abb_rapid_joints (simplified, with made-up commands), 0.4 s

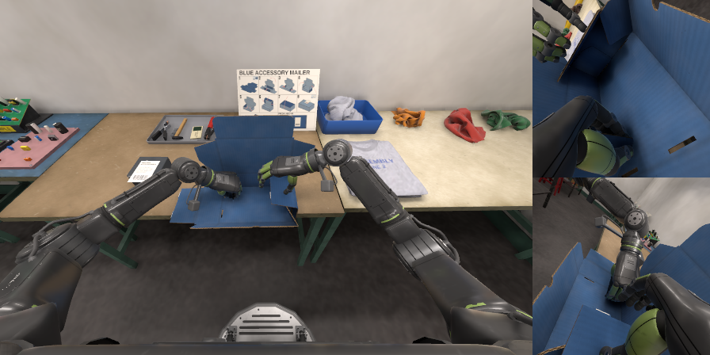R joints 42 26 -36 98 79 -72 -38, 472 -27 122, 6 28 -96, 16 95 28, 68, tips 16 6 124, 21 88 125, 4 88 125, -12 89 122, -27 89 109. L joints 48 40 -58 90 77 -55 -53, 517 128 18, 27 2 -96, -11 99 -1, 0, tips 16 -37 124, 20 -51 124, 5 -46 123, -12 -48 120, -28 -50 108. Torso joints 416. Base. Head 0 48. Camera 98 0 583, 67 0 -74, 0 -100 0
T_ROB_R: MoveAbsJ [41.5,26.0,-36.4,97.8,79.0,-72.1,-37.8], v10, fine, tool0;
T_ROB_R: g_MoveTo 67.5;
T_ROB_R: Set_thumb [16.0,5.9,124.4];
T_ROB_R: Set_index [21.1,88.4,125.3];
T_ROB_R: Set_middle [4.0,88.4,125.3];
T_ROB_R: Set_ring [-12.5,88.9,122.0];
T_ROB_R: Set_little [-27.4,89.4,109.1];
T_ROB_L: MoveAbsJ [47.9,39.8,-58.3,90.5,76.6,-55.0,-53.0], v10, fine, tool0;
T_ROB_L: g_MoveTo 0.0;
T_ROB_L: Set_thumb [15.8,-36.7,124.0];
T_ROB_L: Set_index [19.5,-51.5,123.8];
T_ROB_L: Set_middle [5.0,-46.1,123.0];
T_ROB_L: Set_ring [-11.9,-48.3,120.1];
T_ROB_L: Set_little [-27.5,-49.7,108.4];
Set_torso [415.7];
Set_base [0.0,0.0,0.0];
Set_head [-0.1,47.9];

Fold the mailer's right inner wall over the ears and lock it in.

T_ROB_R: MoveAbsJ [40.9,27.8,-34.0,99.9,80.1,-71.3,-35.9], v30, fine, tool0;
T_ROB_R: g_MoveTo 63.9;
T_ROB_R: Set_thumb [15.9,9.5,124.4];
T_ROB_R: Set_index [21.1,88.5,125.3];
T_ROB_R: Set_middle [4.0,88.7,125.3];
T_ROB_R: Set_ring [-12.4,88.3,122.0];
T_ROB_R: Set_little [-27.6,91.1,109.1];
T_ROB_L: MoveAbsJ [47.0,39.2,-58.9,89.1,76.7,-54.6,-54.1], v30, fine, tool0;
T_ROB_L: Set_thumb [18.0,-66.0,110.4];
T_ROB_L: Set_index [19.7,-39.6,118.7];
T_ROB_L: Set_middle [5.0,-42.1,120.9];
T_ROB_L: Set_ring [-11.9,-48.2,120.1];
T_ROB_L: Set_little [-27.0,-49.0,108.5];
Set_base [0.0,0.1,0.0];
